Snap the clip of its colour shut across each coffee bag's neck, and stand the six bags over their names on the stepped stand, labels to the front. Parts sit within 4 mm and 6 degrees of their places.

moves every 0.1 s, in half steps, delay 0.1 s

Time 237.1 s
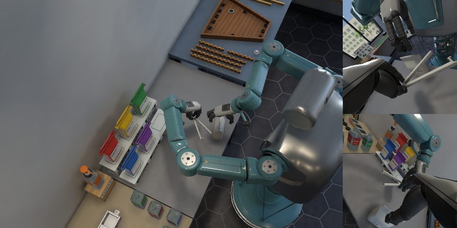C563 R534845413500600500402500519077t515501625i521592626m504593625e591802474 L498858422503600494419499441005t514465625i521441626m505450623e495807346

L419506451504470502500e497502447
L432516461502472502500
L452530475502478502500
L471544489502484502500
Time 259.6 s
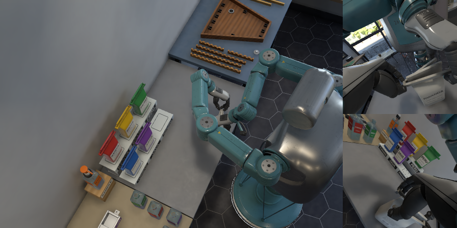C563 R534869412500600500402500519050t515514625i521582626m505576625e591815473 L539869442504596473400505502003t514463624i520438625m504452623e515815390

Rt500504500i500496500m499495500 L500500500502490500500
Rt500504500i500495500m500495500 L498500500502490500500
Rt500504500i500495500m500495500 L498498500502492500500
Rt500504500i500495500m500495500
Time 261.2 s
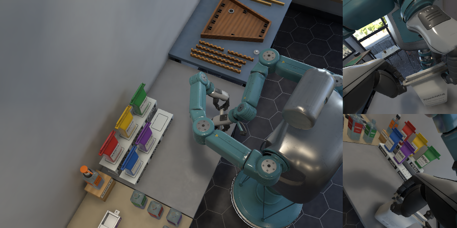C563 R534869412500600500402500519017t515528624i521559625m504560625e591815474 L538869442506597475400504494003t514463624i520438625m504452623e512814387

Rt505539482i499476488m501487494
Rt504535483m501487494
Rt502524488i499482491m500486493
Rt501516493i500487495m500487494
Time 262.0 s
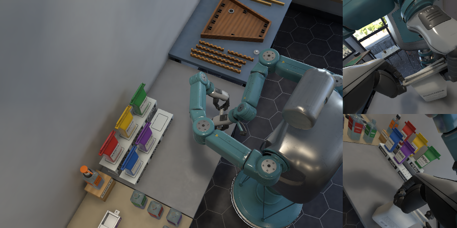C563 R534869412500600500402500519000t516540621i520549622m505554623e591815474 L538869442506597474400504494003t514463624i520438625m504452623e512814387

Rt501515494i500492497m500493496
Rt503519491i501490495m501492495
Rt501517493i499493497m501492496
Ri499490496m500490496
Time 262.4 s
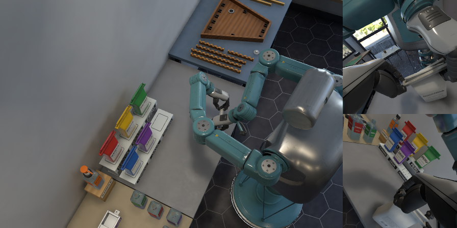C563 R534869412500600500402500519000t516541621i520549622m505554623e591815473 L538869442506597475400504494003t514463624i520438625m504452623e512814387

Rt501513495i500493498m500493497
Rt500505499i500497499m500498499
Rt501500500i500500499m501501500 L500500498500498500500
Rt501499499i500501499m500502499
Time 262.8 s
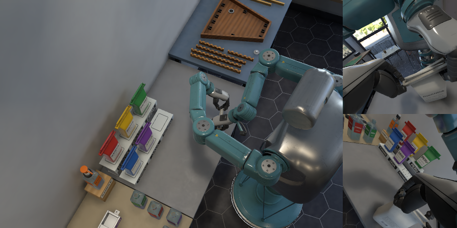C563 R534869412500600500402500519000t516539622i520550623m504554624e591815473 L538869442506597475400504493003t513463624i520438625m504452623e512814386

Rt500499499i500501499m500503499 L500498500500500500500
Rt500498500i500502500m500503500 L500498500
Rt499494501i500507501m500508501
Rt499484502i500518502m500514502
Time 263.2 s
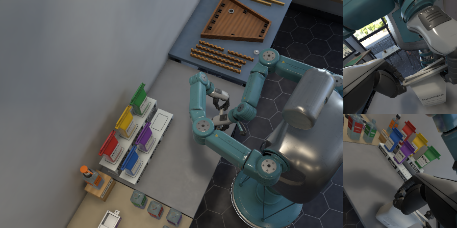C563 R534869413500600500402500519005t516536622i520554623m504558623e591815474 L538868442506597475400504493003t513463624i520438625m504452623e512814386

Rt499476502i501527502m500518502 Lt504489496i500513495
Rt500477502i501525502m500519502
Rt500480501i501521501m500520501
Rt500482500i500517500m500520500
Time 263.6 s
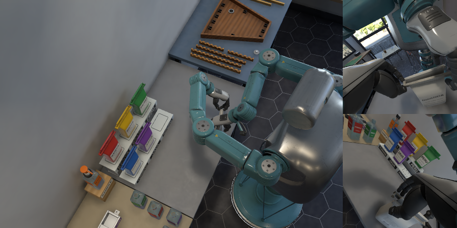C563 R534869412500600500402500519056t515511624i521583625m504580626e591815474 L538868441506597475400504493003t514463624i521439625m504452623e512814386

Rt500487500i500513500m500516499
hold
Rm500504500
hold
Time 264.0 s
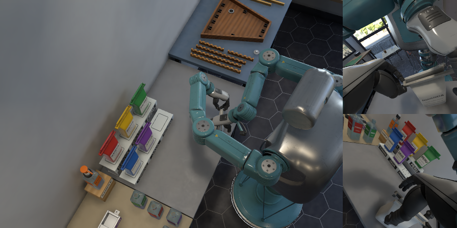C563 R534869412500600500402500519083t515498624i521596625m504596625e591815474 L538868441506597475400504493003t514463624i521439625m504452623e512814386

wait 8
R500498500
R500492500 L502500504
R500482500 L503500510
R500468500 L504500517
R500458500 L506498521
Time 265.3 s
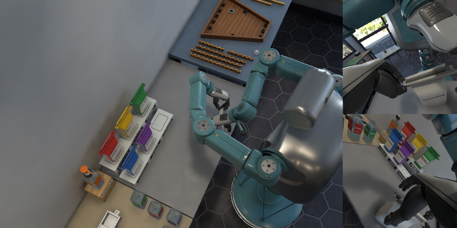C563 R534866412500600500402500519083t515498624i521596625m504596625e591813474 L539868443506597475400504493003t514463624i521439625m504452623e513814388

R500454500 L506492519
R502454500500502500500 L503484512
R507452507500506500500 L499472506
R513448513500508500500e505464509 L500464502
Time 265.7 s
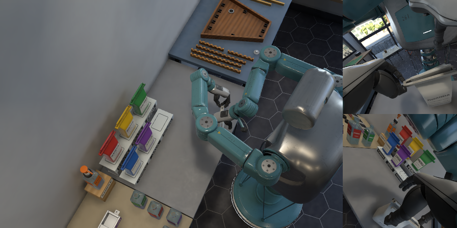C563 R534857413500600500402500520083t515498624i521596625m504596625e591808474 L540866446506597474400504493003t514464624i521439625m504452623e516813391

R523438529500512500500 L500458500t504487496
R532426538500514500500 L500456498
R538420542 L500452500
R540420544500500500500 L500450500e498468500
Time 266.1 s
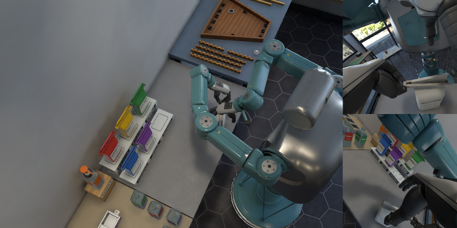C563 R539843419500600500404500528083t515498624i521596625m504596625e596800479 L540858446506597475400504493001t515462624i521441624m504452623e515809390

R536428540502492498500 L500456500t500491497i500503500m500501500
R529442531500486498500 L500464500
R518460520500488500500 L500476500t498502502i500497503m500499502
R511476513500492500500 L500484500t499502502i500500502
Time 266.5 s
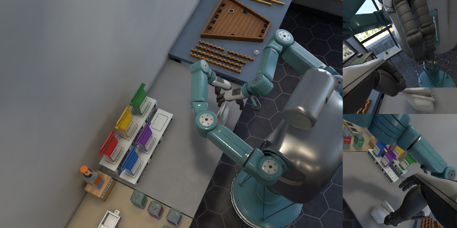C563 R546829426500600500402500522083t515498624i521596625m504596625e603795486 L540849446506597475400504493000t516456622i521445624m504451624e515804390

R505488507 Lt499501502i500501501
Li500505500
hold
Lt500494498i500504499m500502499
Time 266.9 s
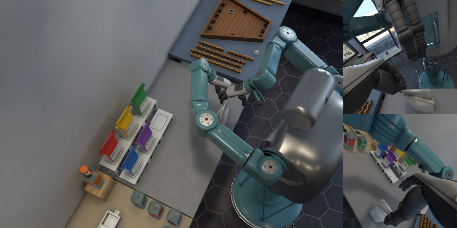C563 R547827427500600500402500520083t515498624i521596625m504596625e604794487 L540848446506597475400504493000t516458625i521446626m504450625e515804390

Lt500496498m500501499
R500500500 L500500500i500502499
hold
Lt500496499
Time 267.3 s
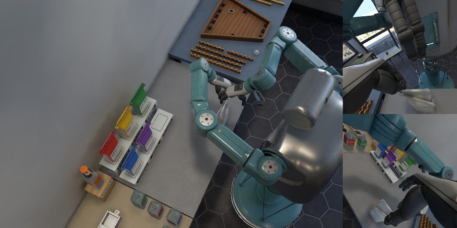C563 R547827427500600500402500520083t515498624i521596625m504596625e604794487 L540848446506597475400504493000t516457624i521447626m504450625e515804390

hold
hold
hold
hold
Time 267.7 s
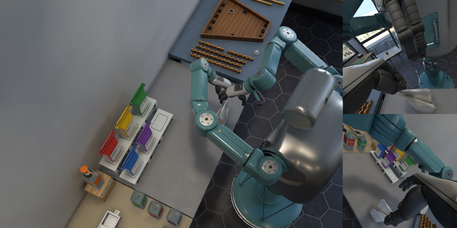C563 R547827427500600500402500520083t515498624i521596625m504596625e604794487 L540848446506597475400504493000t516457624i521446626m504450625e515804390

hold
hold
hold
hold
